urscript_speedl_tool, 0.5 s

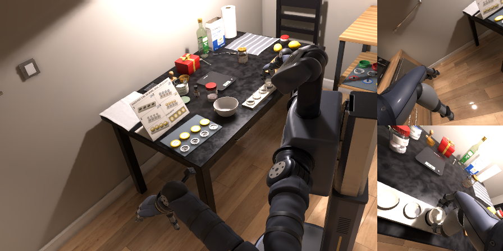R 324 1062 1701, 0 100 0, -63 0 77, 41, tips 15 19 124, 24 75 125, 6 75 125, -10 43 56, -22 42 51. L -217 846 621, 0 100 0, 85 0 -53, 96, tips 15 12 123, 21 -106 124, 4 -106 125, -13 -107 122, -28 -104 102. Base. Camera 1875, -9 61 78, 99 15 0

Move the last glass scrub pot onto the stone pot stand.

speedl(in_tool([0.000, -0.001, 0.017, 0.00, 0.00, 0.00]), a=5) # right
rq_move(185) # right
set_thumb([0.000, 0.000, 0.000]) # right
set_index([0.000, 0.000, 0.000]) # right
set_middle([0.000, 0.000, 0.000]) # right
set_ring([0.000, 0.000, 0.000]) # right
set_little([0.000, 0.000, 0.000]) # right
speedl(in_tool([0.000, 0.000, 0.000, 0.00, 0.00, 0.00]), a=5) # left
rq_move(0) # left
set_thumb([0.000, 0.000, 0.000]) # left
set_index([0.000, 0.000, 0.000]) # left
set_middle([0.000, 0.000, 0.000]) # left
set_ring([0.000, 0.000, 0.000]) # left
set_little([0.000, 0.000, 0.000]) # left
set_base([0.000, 0.000, 0.000])
